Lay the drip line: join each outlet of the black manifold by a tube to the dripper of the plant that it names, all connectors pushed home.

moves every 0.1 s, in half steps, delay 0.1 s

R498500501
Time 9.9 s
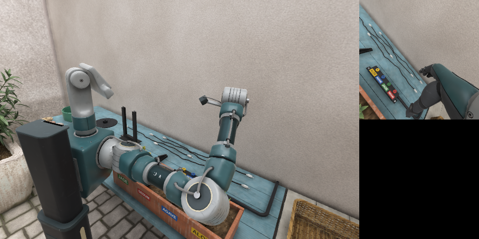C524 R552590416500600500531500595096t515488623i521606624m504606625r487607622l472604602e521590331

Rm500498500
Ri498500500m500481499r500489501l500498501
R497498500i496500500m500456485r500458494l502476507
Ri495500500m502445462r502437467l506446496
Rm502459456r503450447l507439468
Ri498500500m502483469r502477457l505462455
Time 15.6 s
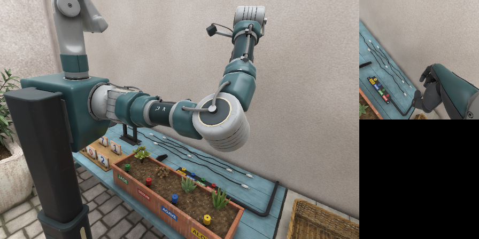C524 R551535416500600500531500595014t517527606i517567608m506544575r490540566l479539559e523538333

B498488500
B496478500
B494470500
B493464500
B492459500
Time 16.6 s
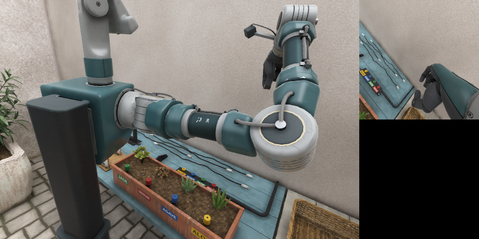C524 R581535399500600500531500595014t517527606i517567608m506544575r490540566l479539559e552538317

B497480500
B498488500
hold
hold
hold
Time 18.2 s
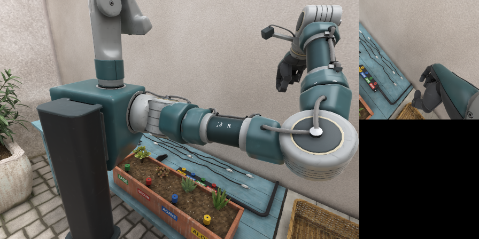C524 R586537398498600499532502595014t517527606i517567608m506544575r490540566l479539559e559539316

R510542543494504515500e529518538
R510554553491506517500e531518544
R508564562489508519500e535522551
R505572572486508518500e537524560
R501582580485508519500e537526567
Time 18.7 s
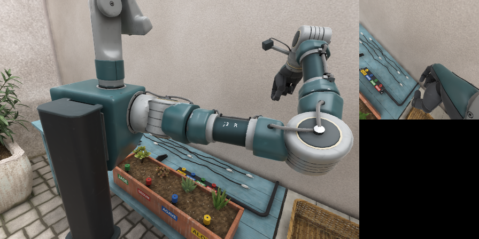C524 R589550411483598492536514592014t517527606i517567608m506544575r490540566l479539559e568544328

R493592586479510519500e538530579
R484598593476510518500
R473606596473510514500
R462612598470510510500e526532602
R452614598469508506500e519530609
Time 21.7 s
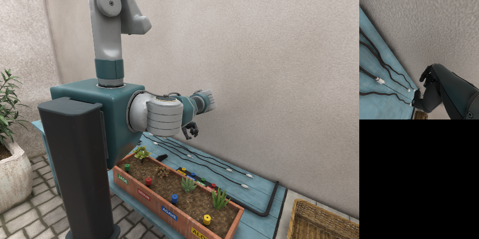C524 R529640493549571449572500569014t517527606i517567608m506544575r490540566l479539559e531562442

hold
hold
R498500497
R496500495
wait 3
R495518496
R494544495
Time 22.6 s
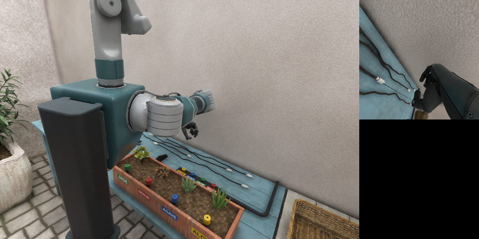C524 R529642493549571449573500569014t517527606i517567608m506544575r490540566l479539559e531563442

R492576493
R491594495e462562504
R491596495e458564502
R493582498e464564495
R498562497e476560488
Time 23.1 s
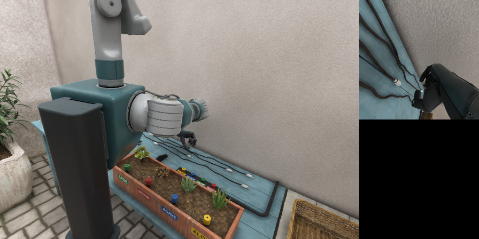C524 R528664492549570448573500569014t517527606i517567608m506544575r490540566l479539559e522578442

R499544496
R499522498
R497508500
hold
hold
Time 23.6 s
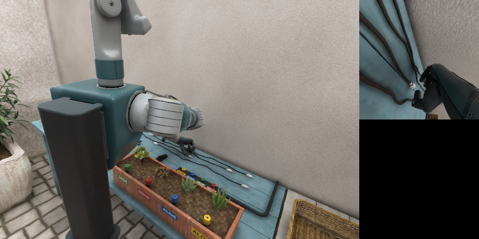C524 R528670491549571449573500569014t517527606i517567608m506544575r490540566l479539559e520584441

R498506497
R498516497
R496522498
R496518498
R496514498
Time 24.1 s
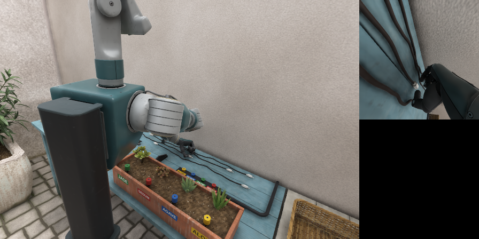C524 R527673491549571449573500569014t517527606i517567608m506544575r490540566l479539559e518587441

R499510498
hold
hold
hold
R499502498t500505500i500495500
R499504498
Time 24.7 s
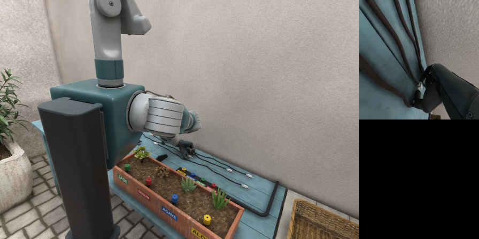C524 R527675491549571449573500569014t517527606i517567608m506544575r490540566l479539559e517588440

Ri501495500
Ri501495500
Ri501495500
R495504496t501502500i501495500
Rt500503500i500495500
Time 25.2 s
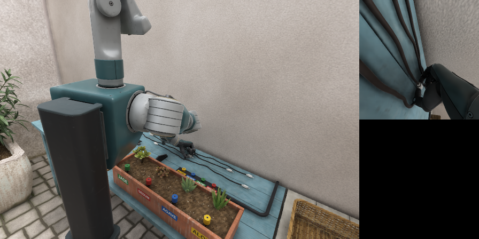C524 R528675492549571449573500569006t517531606i518562608m506544575r490540566l479539559e516588440

Rt501503499i501495498m500500499
Rt502511494i503488493m500500497r500500497l500500498
Rt503518489i505481487
Rt503519488i504480486m500500497r500500497l501500497
Rt502520489i503480488m500500497r500500497
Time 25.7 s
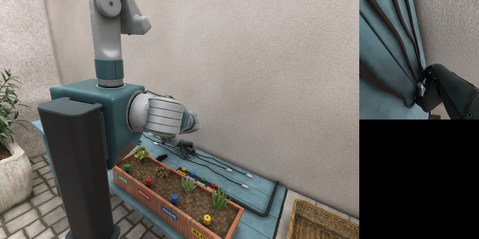C524 R528676491549571449573500569002t518535604i518559607m506544572r490540564l479539557e516588440

Rt502519490m500500497r500500497l501501498
Rm500500497r500500497l500500498
Ri504480487m500500497r500500497l500500498
hold
Ri504480486m500500497r500501497l500501498
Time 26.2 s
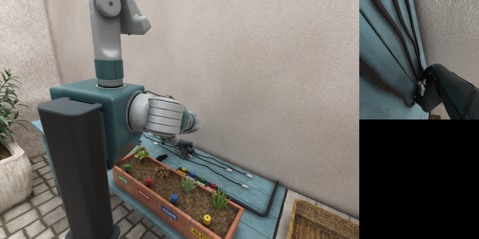C524 R527675492549571449573500569000t519536605i518559607m506544567r490540559l479539554e516588440

hold
Rm500500497l500501498
R502500496
R514484495502498503500m500501498r499501499l500501499
R531468491509498508500
R547462486519496521500
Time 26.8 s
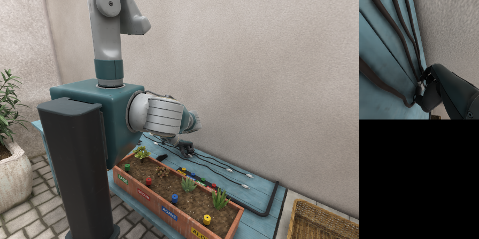C524 R530673491547574451572500570001t519536605i518559608m506545563r490542556l478541551e523584439

R557468482527492532500t501516491i504481488r500502499e627438455
R560472476532488538500t501518490i505480486e633442433
R559474475533486540500t501518489
R558476473533486540500i505480485
R555478473532484538500
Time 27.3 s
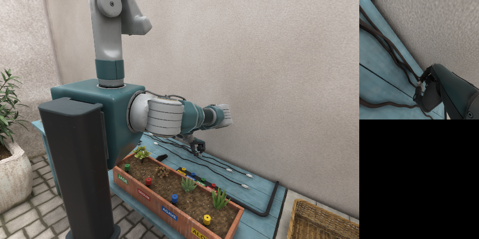C524 R544667487526593475565502576001t519536605i518559608m506545562r490543556l478542551e556571420

R550480474534482537500
R545480473534480537500
R541480471533478536500
R536480472533476536500e540486398
R532482470533476536500
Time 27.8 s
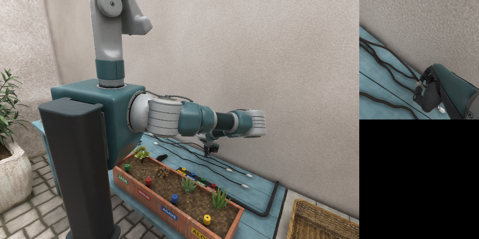C524 R555662482495600506551498586000t519536605i518559608m506545562r490543556l478542551e573566391

R527482469530474535500
R521482468529470534500
R517478469529468534500
R508476468527466532500
R500474467524464532500
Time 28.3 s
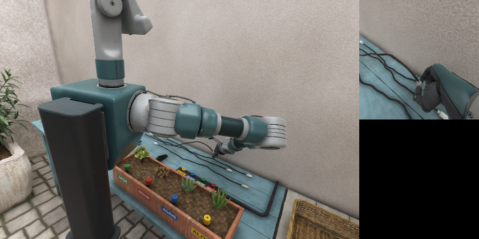C524 R560656475462589525530486594000t519536605i518559608m506545562r490543556l478542551e576565375

R489472466520460530500t500515492i504481487
R477468464515456529500t500516491i505480486
R461464462507454525500t500517490i505479485
R445464459498454524500
R427466458489456521500
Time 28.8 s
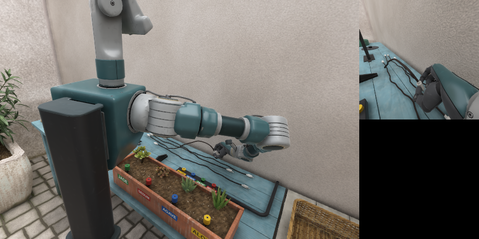C524 R553647464432572512495478598000t518536605i518559608m506545562r490543556l478542551e576563377

R413472459482460519500e499490518
R397480461477466516500e499496511
R389494462471470512500e497500522
R386512467467474510500e493512533
R392532472469480509500
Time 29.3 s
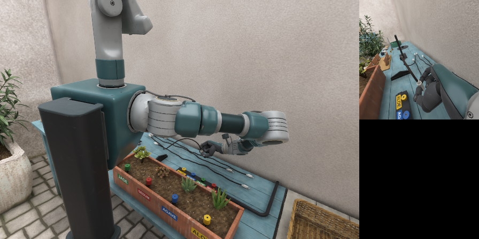C524 R530643453424562479470495595001t518536605i518559608m506545562r490543556l478542551e576562382

R417554478481488505500t500515492i504481486
R445562484t500511495i504484489m500501499r500500499l500501499
R473556491498500501500t499506497i502488492r500501499
R488542497t499505498i502489493r500500499
R497522500
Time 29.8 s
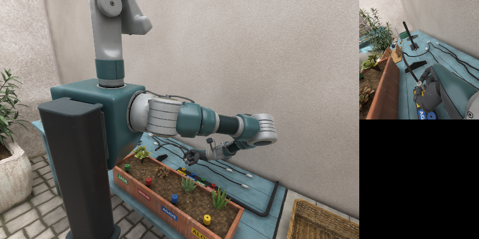C524 R514656449424555466463505593002t517535605i518558608m506546562r490544555l478542550e572570389

R497506500502500499500m500500501
hold
hold
hold
hold
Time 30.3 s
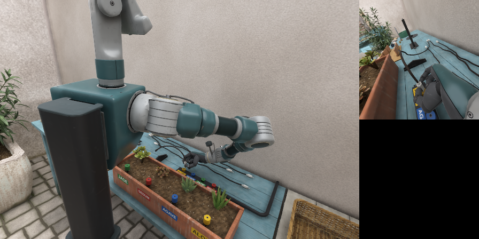C524 R514658449424556467463505593003t517534606i518558608m506546562r490543555l478543550e572571390

hold
R496504498505500509500
R495508496506500518500i502491494r500500501l501499501
R495508494504500515500
R496502498t500506498
Rt500505498i502492495
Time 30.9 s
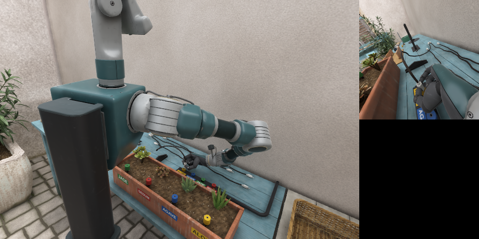C524 R514659449419550468463499593003t517534606i518558607m506546562r490543556l478542551e571575389

hold
hold
hold
hold
hold
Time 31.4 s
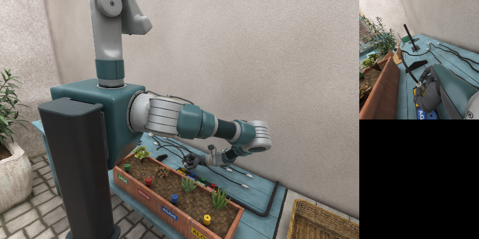C524 R514659449419550468463499593003t517534606i519558607m506546562r490543556l478542551e571575390

R494504499
R491508502
R491510502
R497510500
hold
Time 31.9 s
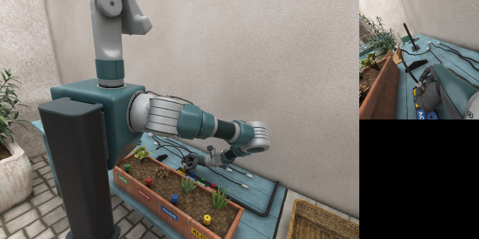C524 R513661449419550468463499593003t517534606i519558607m506546562r490543556l478542551e570577391

hold
Rt500508496i501491494
Rt501510496i502489493
Rt501511495i502488492
Rt501513494i502487491
